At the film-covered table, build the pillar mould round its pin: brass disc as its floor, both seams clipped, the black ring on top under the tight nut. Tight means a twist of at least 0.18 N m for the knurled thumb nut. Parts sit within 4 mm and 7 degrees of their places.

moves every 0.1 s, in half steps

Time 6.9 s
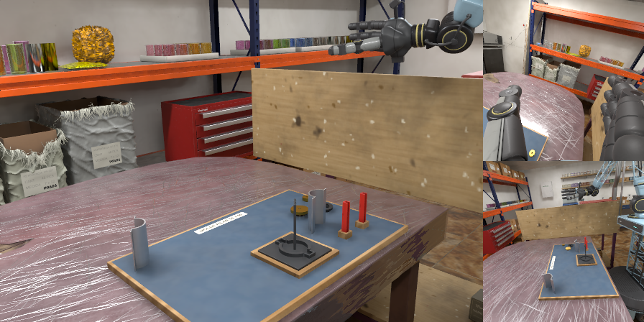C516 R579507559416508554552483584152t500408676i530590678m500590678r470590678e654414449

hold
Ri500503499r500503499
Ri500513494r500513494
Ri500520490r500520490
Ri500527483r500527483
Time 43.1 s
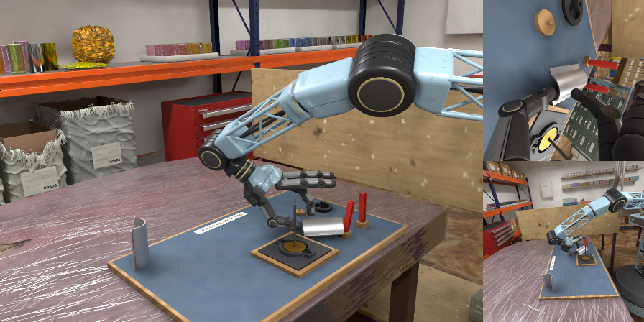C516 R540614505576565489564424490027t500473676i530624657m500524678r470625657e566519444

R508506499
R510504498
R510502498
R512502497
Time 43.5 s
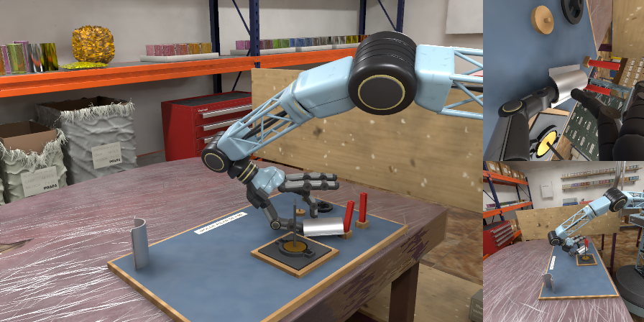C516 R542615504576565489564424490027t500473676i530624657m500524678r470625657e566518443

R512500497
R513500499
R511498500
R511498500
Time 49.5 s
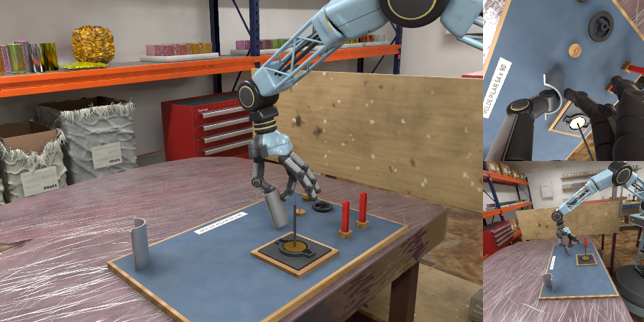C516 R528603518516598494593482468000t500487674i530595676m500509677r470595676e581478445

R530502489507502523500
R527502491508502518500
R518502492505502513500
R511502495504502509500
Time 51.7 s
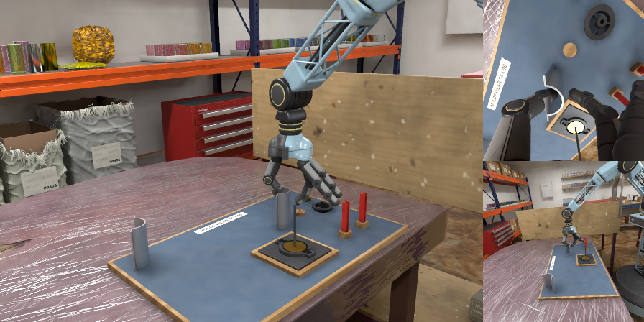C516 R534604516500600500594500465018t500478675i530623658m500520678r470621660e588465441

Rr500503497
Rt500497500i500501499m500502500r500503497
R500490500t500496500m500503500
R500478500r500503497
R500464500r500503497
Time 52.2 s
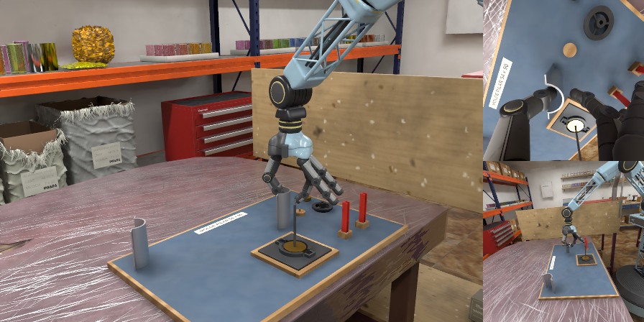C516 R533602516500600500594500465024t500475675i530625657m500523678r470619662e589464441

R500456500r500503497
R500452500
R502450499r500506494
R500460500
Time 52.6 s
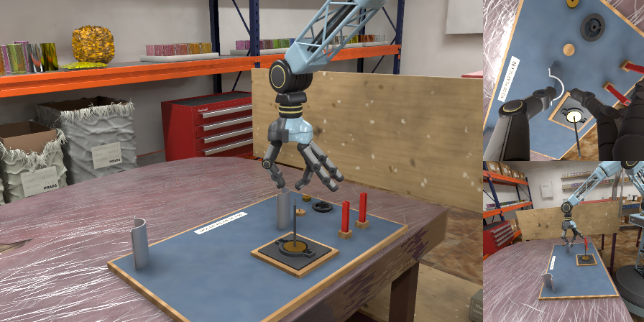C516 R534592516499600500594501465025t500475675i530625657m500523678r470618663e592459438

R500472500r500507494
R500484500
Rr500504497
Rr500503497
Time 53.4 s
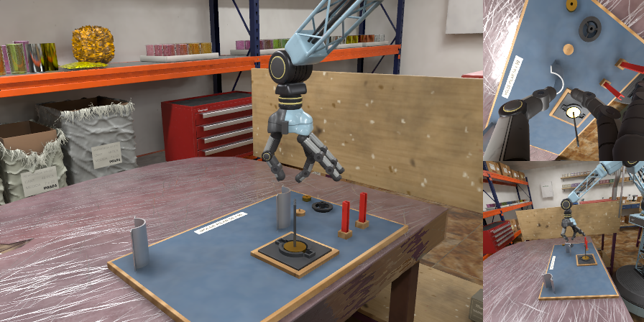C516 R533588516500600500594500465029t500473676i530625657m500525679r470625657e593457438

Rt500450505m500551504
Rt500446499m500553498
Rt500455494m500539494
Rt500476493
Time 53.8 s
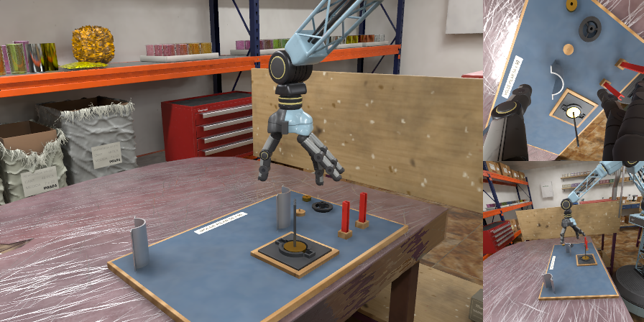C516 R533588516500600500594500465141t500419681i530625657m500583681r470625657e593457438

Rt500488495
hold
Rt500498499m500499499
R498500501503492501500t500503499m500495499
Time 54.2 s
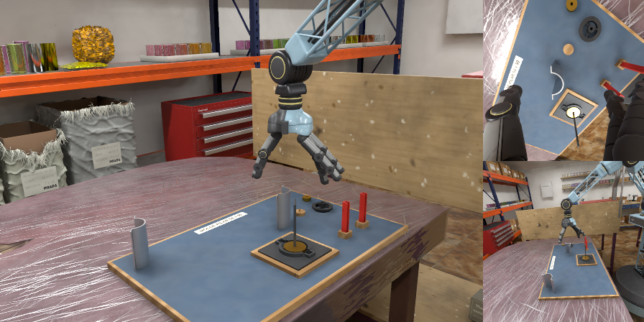C516 R533588516500600500594500465152t500408676i530625657m500590679r470625657e593457438

R496502502508482499500t500507500m500492500
R494502500514468496500t500510500m500491500
R491504499520456496500t500510500m500491500
R488504498527444497500t500509499m500490499
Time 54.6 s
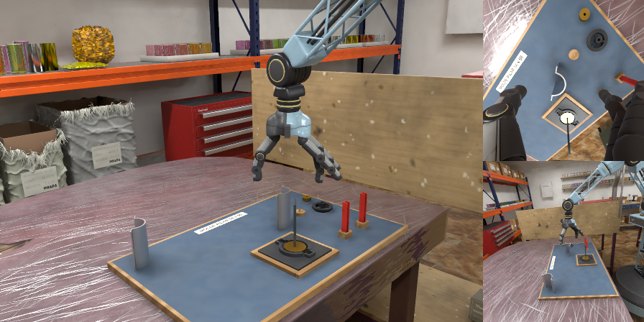C516 R532589516500600509599501487136t500419676i530625657m500578679r470625657e593456434

R491504499532434499500t500507499m500490499
R493504499535430505500t500506500m500490500
R496506500534432509500t500506500m500490500
R497506499529436512500t500507500m500495500
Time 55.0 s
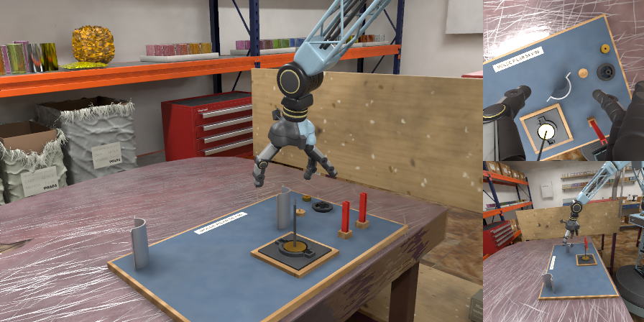C516 R530590517488595530593500536116t500427676i530625657m500566678r470625657e598450429

R497506499525442513500t500508500m500495500
R501506502521450515500t500508500
R500504500514460513500t500499500i500499501m500495500r500499501
R500504500509468511500i500499500m500499500r500500501
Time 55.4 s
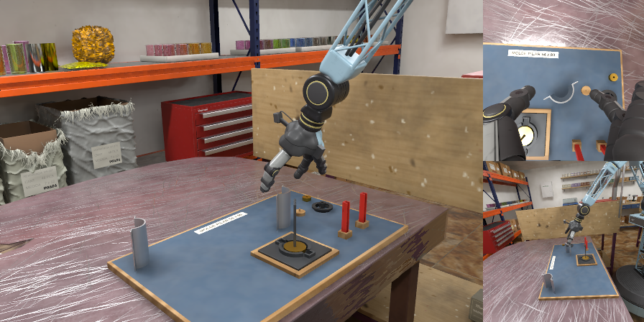C516 R529591517467587536573499569104t500434676i530625657m500561678r470625657e607444439

R501502502509472511500t500500499i500500499
R501504502509474511500t500506500i500501499
R501504502506472510500t500504500i500501500m500497500
R501504502505472511500m500499500r500501499e554502582
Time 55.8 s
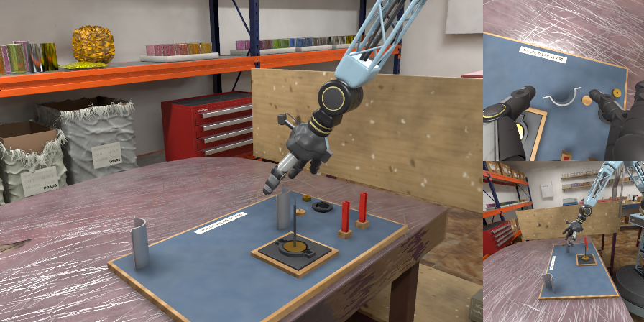C516 R529592517454582534557498582101t500435676i530625656m500560678r470624658e617443453

R502504504505474513500i500499501r500501499
R501506502505474513500t500503500m500501500
R501506502503476512500t500503500r500502498
R502506504502478510500i500501499m500501500
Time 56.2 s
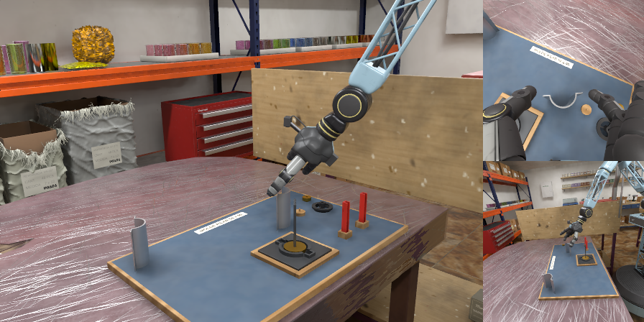C516 R529593517442577527541498591099t500437676i530624658m500559678r470623659e626444467

R501504502501484508500
R500504500500490506500
hold
R503502501498498501500
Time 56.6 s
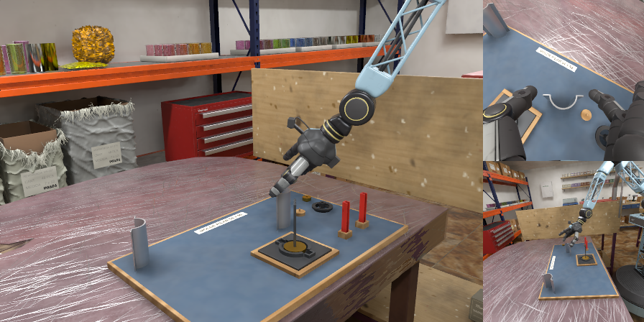C516 R529594518437574523533499594099t500438676i530625657m500560678r470623659e632447475

hold
hold
hold
R500510500
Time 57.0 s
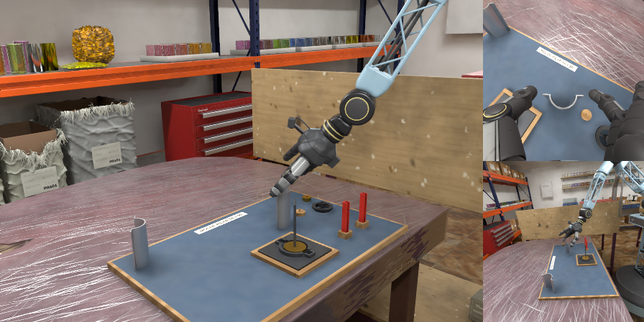C516 R529594518437574522533499595099t500438676i530625657m500560678r470623659e633447476

R501520502t500501500m500498500r500502498
R499530503t500505500m500495500
R500530500t500508500m500491500
R500526500t500510500m500490500
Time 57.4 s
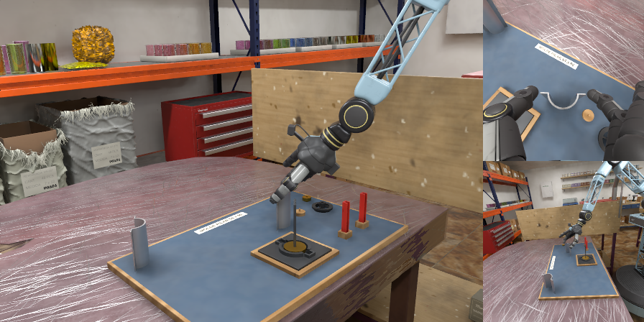C516 R529599518437574522533500595090t500441676i530625657m500555678r470622659e630450478

R500516500t500509500m500495500
R500508500t500499500i500499501m500494500r500502498
Rt500508500i500494505m500479498r500499501
Rt500518499i500493506m500466494r500495504
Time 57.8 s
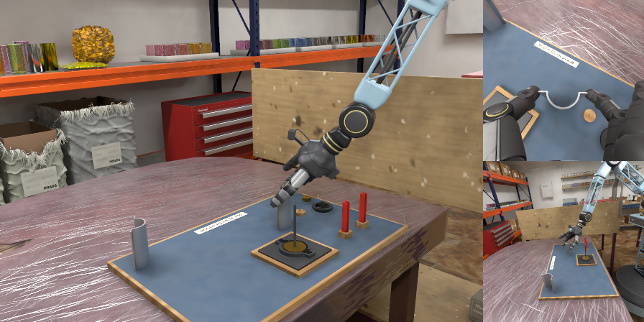C516 R529601518437574522533499595083t500444676i530623658m500551678r470621660e629452479

Rt500522498i500492506m500464493r500492506
R499498498t500526497i500492506m500463492r500491507
R499490498500498500500t500524497i500492506m500465493r500492506
R501480497501496502500t500523497i500492505m500466493r500492505
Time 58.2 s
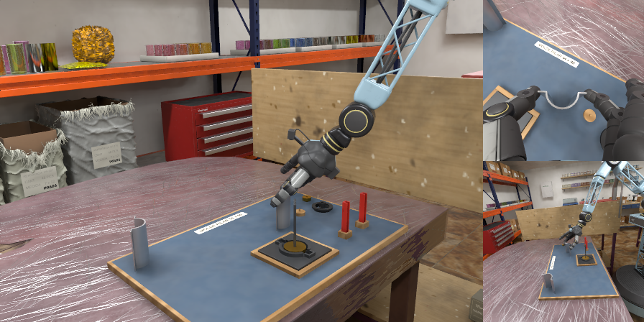C516 R529601518436574522532500595081t500444676i530613666m500549678r470612667e629451479

R505472487500488500500t500522497i500492505m500467493r500495503
R508472473500480500500t500521498i500492505m500468494r500495503
R510476468500476500500t500520498i500492505m500469494r500494503e558496534
R511484465499472498500i500492505m500470494e565508546
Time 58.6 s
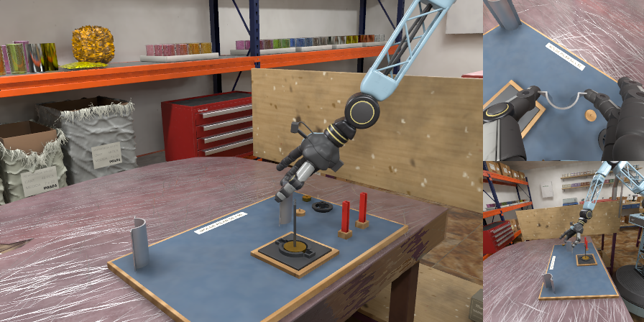C516 R530596513434574514520499598081t500444676i530603672m500549678r470604672e638449483

R510486468497472499500t500519498i500493503r500495502e574522562
R509488470498472501500i500496502r500495502e584534575
R509490470498470501500i500497501m500471495r500495502
R507492471498470501500
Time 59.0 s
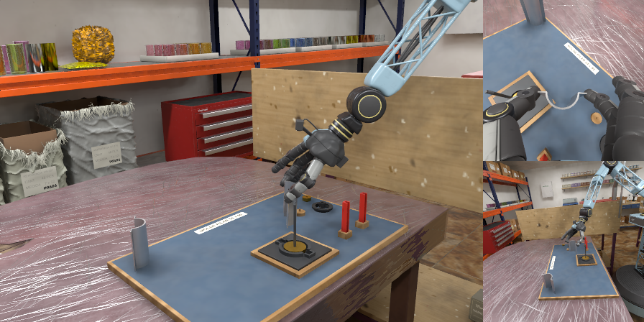C516 R532593505433575500499499600082t500444676i530597676m500549678r470597675e654455496

R506490474498472501500
R505490472500472500500
R508492466500468500500e578596578
R508494462498462501500t500524497i500499500m500463492r500499501e570606575
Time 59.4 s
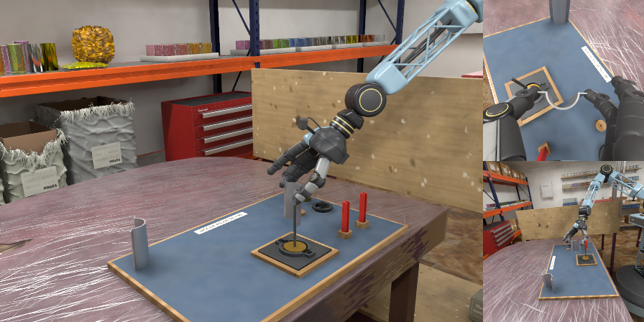C516 R533591498435575487478498598082t500445676i530595676m500549678r470596675e670470512

R509494459498460501500t500525497m500462491e553598560
R506494452497456499500e530586546
R506496443497454499500m500462491r500499500
R505502446497460499500
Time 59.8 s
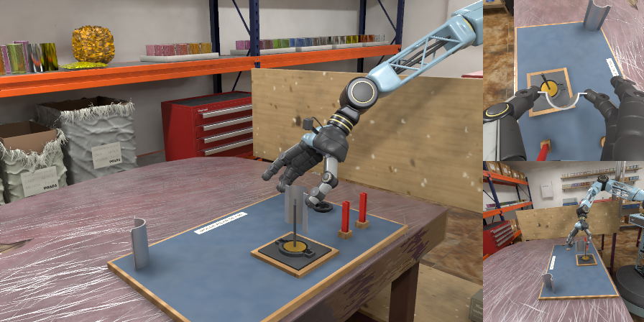C516 R535590488443575467448499586081t500445676i530594676m500549678r470595676e678488522

R501506456500470500500
R497508467500480500500
R497508477499488498500
R497506488497494499500
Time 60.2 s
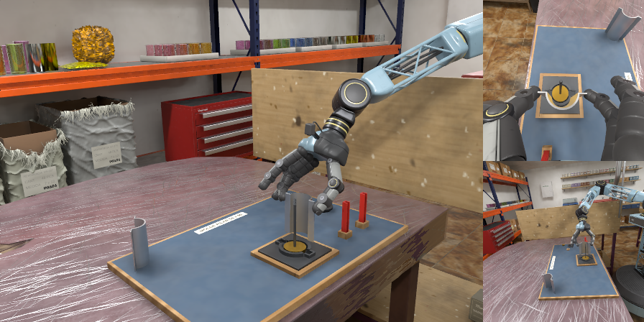C516 R535592480450575458435499576081t500445676i530594676m500549678r470594676e676496525

R497504493498496501500
R498504496
hold
hold
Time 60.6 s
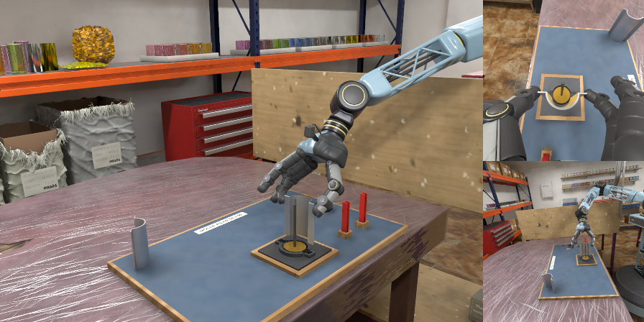C516 R535592479450575456434500575081t500445676i530594676m500549678r470594676e675498526

hold
hold
R497502499501500502500
R497506497499502503500
R496508495498502505500
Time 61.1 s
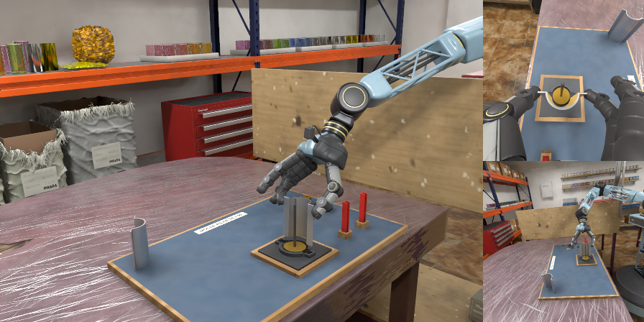C516 R534593479449574456434499575081t500445676i530594676m500549678r470594676e675499526

R496508495498502505500
R496508495497500503500
R497510497499500503500
R498508501
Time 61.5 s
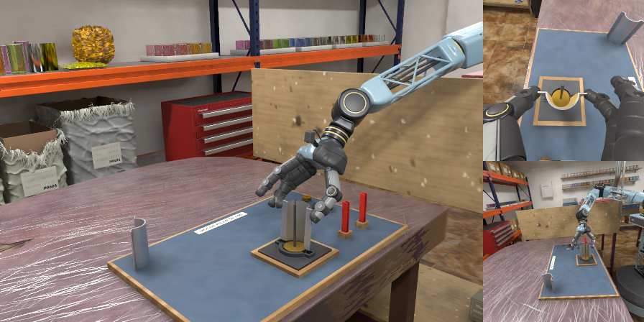C516 R533595478447572456435498576081t500445676i530594676m500549678r470594676e675502527

R499504503
R502502499
R506502498
R504504500
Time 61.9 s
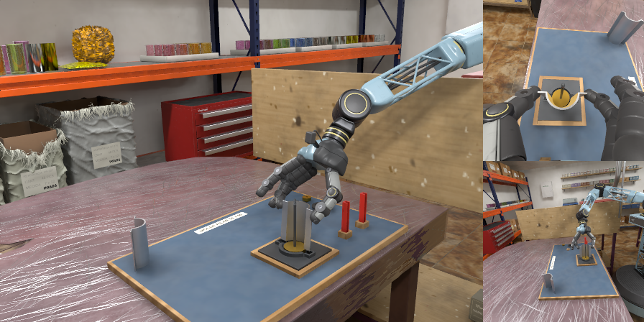C516 R533595478446572456435498576081t500445676i530594676m500549678r470594676e675502527

R499504503
R501506502
R504506498
R500500500
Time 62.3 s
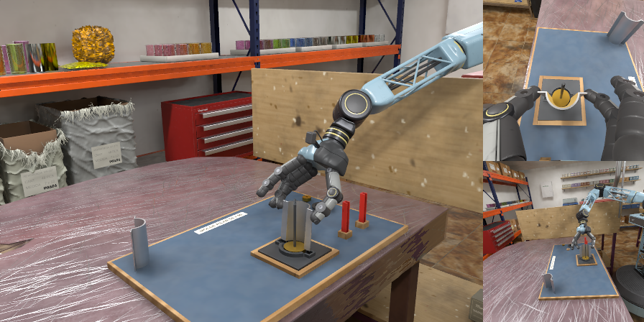C516 R534596478446572456435498576081t500445676i530594676m500549678r470594676e675502527

hold
hold
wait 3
R500500500
R500498500
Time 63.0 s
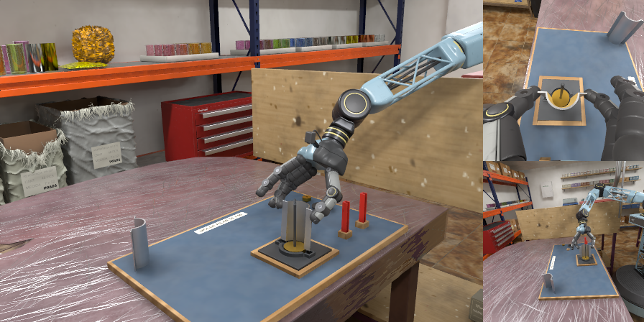C516 R533595478447572456435498576081t500445676i530594676m500549678r470594676e675502527

R500496500
R500498500498500501500
R502502499
R500504500498500501500
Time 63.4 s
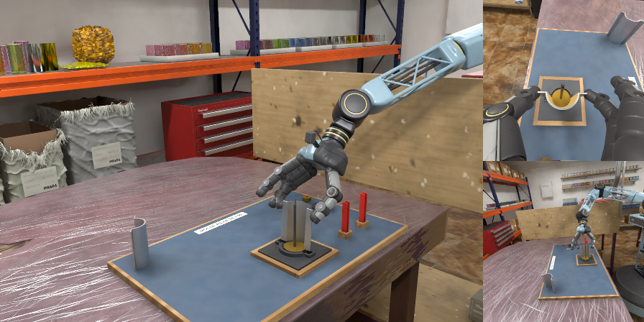C516 R533596478446571455435498576081t500445676i530594676m500549678r470594676e676503527

R500502500
R503502501
R504502500
hold
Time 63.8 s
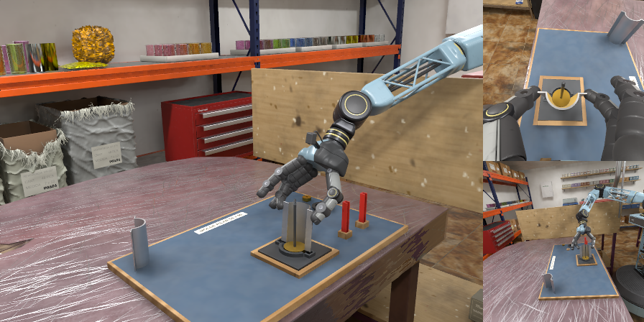C516 R534596478446571455435499576081t500445676i530594676m500549678r470594676e676504527

R499502503
R501502502
R503502497
R501502497
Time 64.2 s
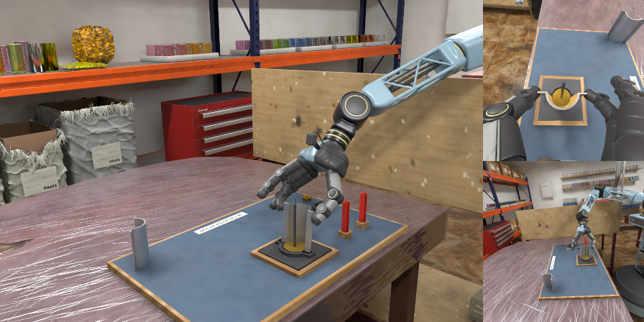C516 R534597478446571455435498576081t500445676i530594676m500549678r470594676e676504527

R497502503
R496502502501500497500
R498502496503500497500
R497504493505500496500
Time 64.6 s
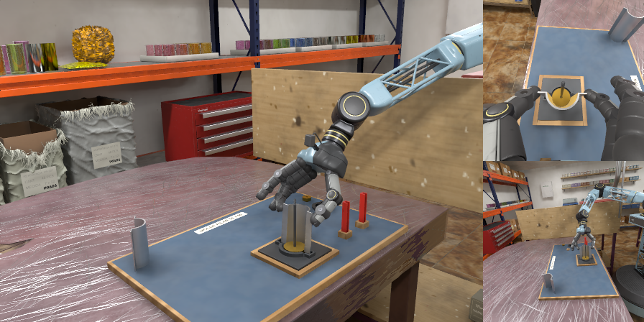C516 R533597478447573456435499576081t500445676i530594676m500549678r470594676e675503527

R495504493507500495500t500521498m500467494
R494504496506500493500t500509500m500486499
R497504497504500494500t500499500m500500501
R497504499m500501500
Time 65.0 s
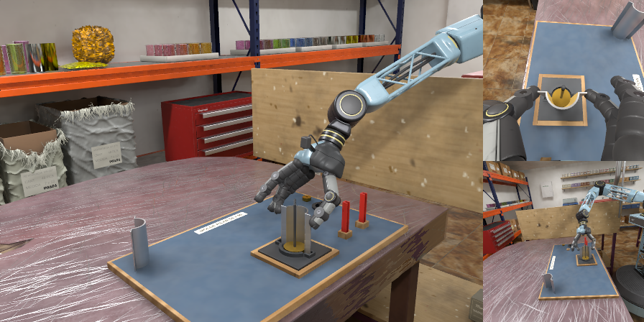C516 R532598477450576458434499576085t500443676i530594676m500551679r470594676e670497525

hold
Rt500499500m500500499
Rt500498501m500501500
Rt500491501i500507497m500507500r500507497
Rt500483501i500516492m500515500r500516491
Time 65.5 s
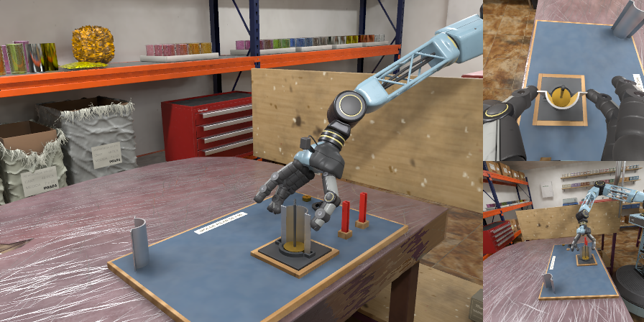C516 R532598477450576458434499576095t500437677i530598674m500556678r470598674e669497525

Rt500482500i500517491m500518500r500517491
Rt500487499i500516490m500512500r500516490
R500498500t500497499i500517487m500499500r500517488
R500486500t500505499i500512490m500496500
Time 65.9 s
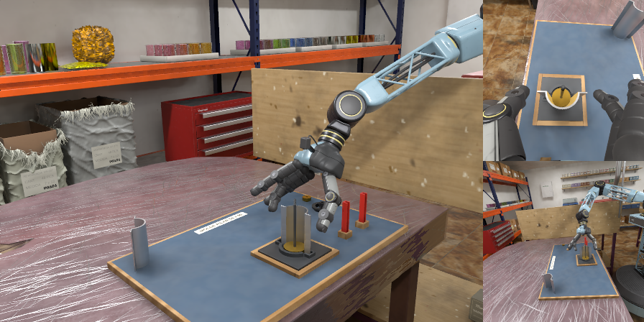C516 R532598477450576458434499576120t500424677i530620661m500567678r470620661e669497525

R500472500t500509499m500496500
R493460499502502499500t500510499m500496499e501474491
R480452498503504497500t500509500m500496500e487462484
R451452497503508497500t500504500m500499500e457454475
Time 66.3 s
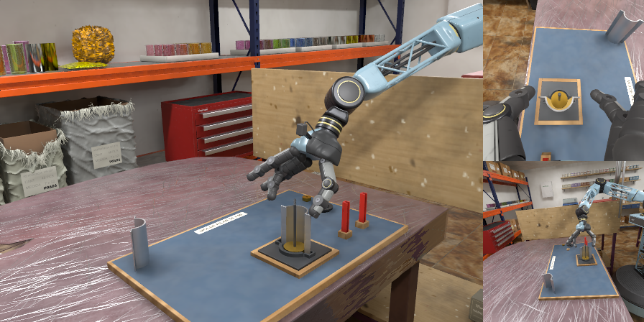C516 R529589477451577460436499577105t500435676i530624657m500562678r470624657e669491523

R422460496504512494500i500499502m500491501r500498501e424452465
R404474493507516491500t500497500i500501500m500499500r500500499e402460459
R395484492509520490500t500500499m500499500r500501499e392460450
R393492493509522490500t500501500m500500499
